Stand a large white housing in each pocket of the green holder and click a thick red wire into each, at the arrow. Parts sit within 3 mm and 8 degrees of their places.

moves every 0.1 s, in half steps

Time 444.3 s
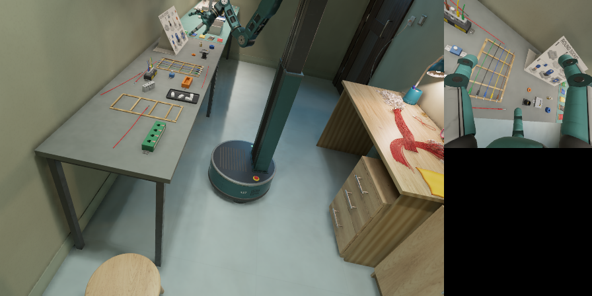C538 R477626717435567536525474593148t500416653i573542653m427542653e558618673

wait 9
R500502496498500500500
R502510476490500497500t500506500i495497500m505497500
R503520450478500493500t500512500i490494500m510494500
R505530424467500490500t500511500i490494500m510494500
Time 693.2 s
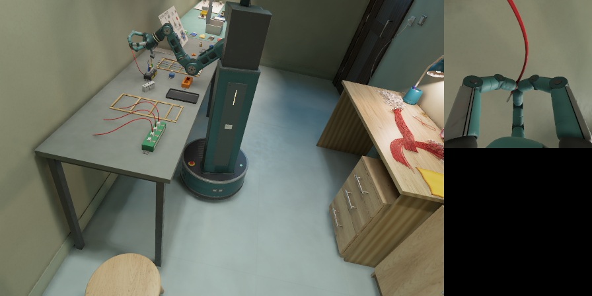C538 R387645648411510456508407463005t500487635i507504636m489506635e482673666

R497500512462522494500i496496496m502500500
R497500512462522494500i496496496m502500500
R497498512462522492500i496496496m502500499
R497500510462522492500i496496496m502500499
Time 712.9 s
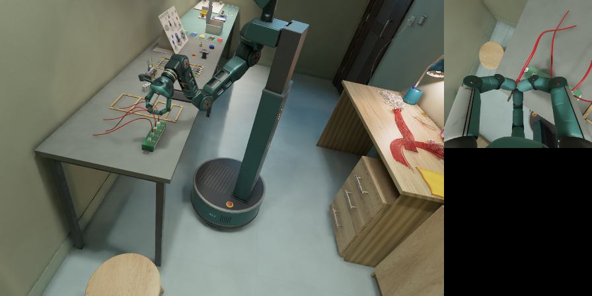C538 R453653485467588465516541590005t500487636i507504636m490506636e503663546

Ri497496496m502501499 B513501585
Ri497496496m502501499 B513501585
Ri497496496m502501499 B514501583
Ri497496496m502501499 B513501580
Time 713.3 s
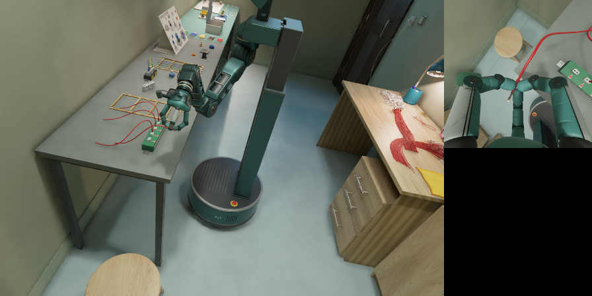C538 R478653458478588458491541591005t500487636i507504636m490506635e509663532

Ri497496496m502501499 B512501576
Ri497496496m502501499 B511501569
R500500500i497496496m501501500 B510501561
Ri497496496m501501500 B509501552
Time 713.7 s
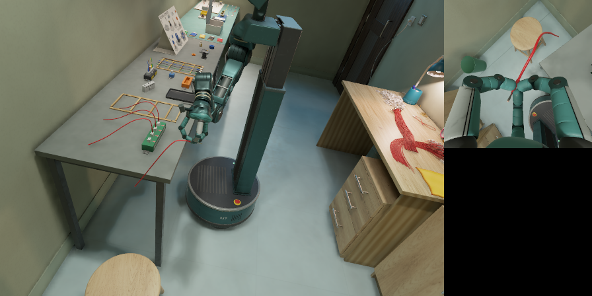C538 R498653445485588455476541588005t500487636i507504636m490506635e516663522

Ri497496496m501501500 B507500542
R498498502i497496496m502501499 B505500531
Ri497496496m502501499 B504500520
R500498502i497496496m502501499
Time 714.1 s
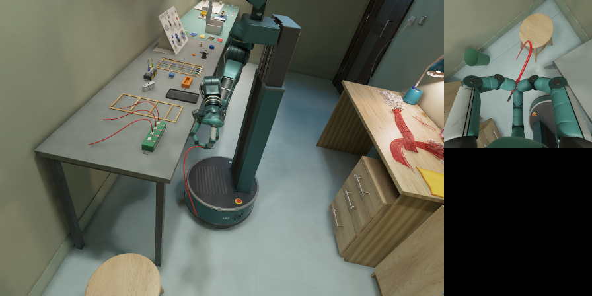C538 R510653439490588453467541585005t500487636i507504636m490506635e520663517

R498500502i497496496m501501500
Ri497496496m501501500
Ri497496496m501501500
R500500500i497496496m501501499
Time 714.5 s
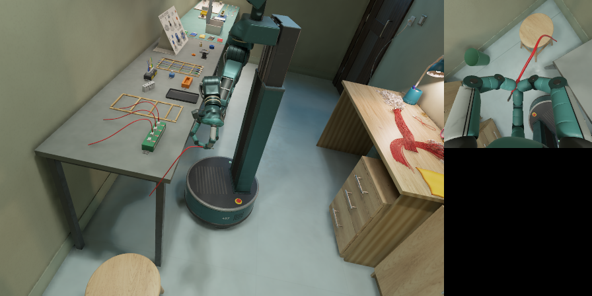C538 R509653439490588453467541585005t500487636i507504636m490506636e520663517

Ri497496496m502501499
Ri497496496m501501499
Ri497496496m501501500
Ri497496496m501501500
